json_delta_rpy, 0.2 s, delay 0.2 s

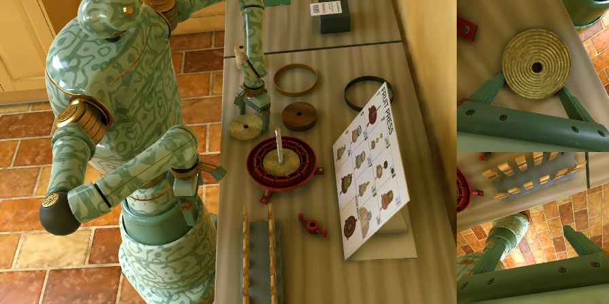R 380 -303 308, -1 1 -100, 25 -97 -2, 110. L 304 255 14, -7 -13 -99, -88 47 0, 103. Base. Camera 930 -1069 1489, -33 59 -74, 93 35 -13

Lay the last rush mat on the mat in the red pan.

{"left": {"position": {"x": 3.2, "y": -2.9, "z": 39.7}, "grip": 0.88}}
